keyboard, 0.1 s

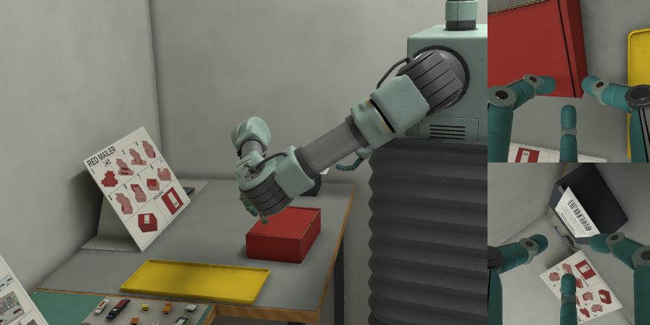R 278 605 2106, -77 46 44, -23 44 -87, 50, tips 0 -33 147, 29 16 146, -29 16 147. L 22 599 1589, 10 95 29, 3 29 -96, 32, tips 0 24 146, 20 -12 147, -21 -12 146. Base. Camera 1520, -1 28 96, 100 5 0

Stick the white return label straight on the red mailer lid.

R> a1 f13 w3
